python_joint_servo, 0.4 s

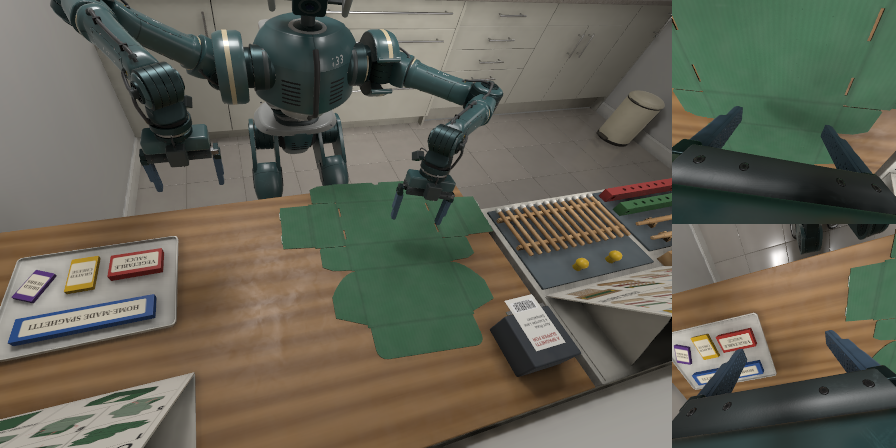R joints -22 129 29 105 125 -82 30, 409 -330 211, 0 0 -100, 0 100 0, 110. L joints 88 50 -84 104 84 -81 39, 503 193 89, 23 -14 -96, 28 96 -7, 110. Torso joints 243. Base. Camera 957 -220 712, -59 25 -77, 27 96 10
right.servo_j([-0.386, 2.246, 0.503, 1.835, 2.177, -1.438, 0.523])
right.gripper.move(0.110)
left.servo_j([1.537, 0.870, -1.458, 1.823, 1.462, -1.409, 0.680])
left.gripper.move(0.110)
torso.move(0.243)
base.move(0.000, 0.000, 0.000)

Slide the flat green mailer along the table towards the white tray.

right.servo_j([-0.387, 2.245, 0.503, 1.837, 2.175, -1.436, 0.523])
left.servo_j([1.569, 0.885, -1.462, 1.806, 1.571, -1.618, 0.778])
